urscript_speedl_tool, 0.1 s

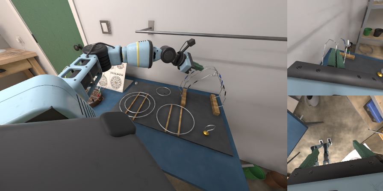R 411 191 -224, -1 100 0, 58 0 -82, 110. L 303 216 487, 93 36 6, -6 31 -95, 1. Base. Head 54 40. Camera 466, 0 64 77, 100 0 0

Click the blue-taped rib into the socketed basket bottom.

speedl(in_tool([0.000, 0.000, 0.000, 0.00, 0.00, 0.00]), a=5) # right
rq_move(0) # right
speedl(in_tool([-0.101, -0.068, -0.202, 0.00, 0.00, 0.00]), a=5) # left
rq_move(254) # left
set_base([0.000, 0.000, 0.00])
set_head([0.00, 0.00])
